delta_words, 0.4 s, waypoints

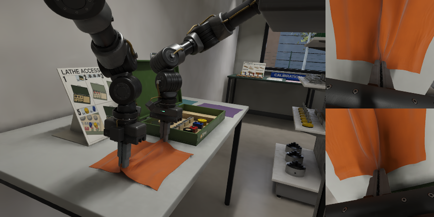R 26 310 847, -1 100 0, -87 0 50, 2. L -89 310 628, 0 100 0, 88 0 -48, 2. Base. Camera 348, 2 23 97, 100 -7 0

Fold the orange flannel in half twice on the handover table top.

R left 1 up 33 away 11 cw 7 tipleft 2 close 2 L left 33 up 33 away 30 tipaway 2 cw 8 tipleft 1 close 2 B500500500
